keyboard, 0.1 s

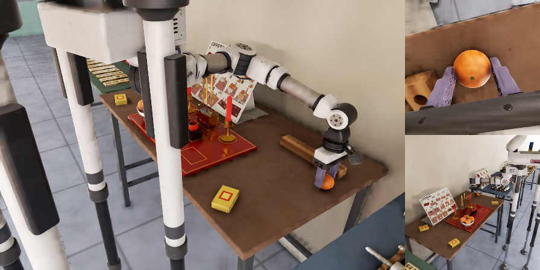R 394 602 761, 0 100 0, -84 0 -55, 52. Base. Camera 631, 0 50 87, 100 -1 0

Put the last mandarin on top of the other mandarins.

> r14 x4
